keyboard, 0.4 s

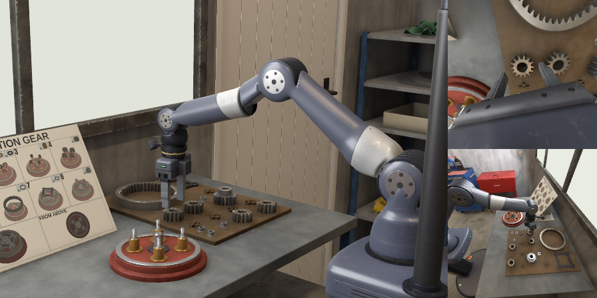R -121 605 1799, 0 100 0, 43 0 90, 68. Base. Camera 673, 1 25 97, 100 -2 0

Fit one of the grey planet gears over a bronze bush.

> s1
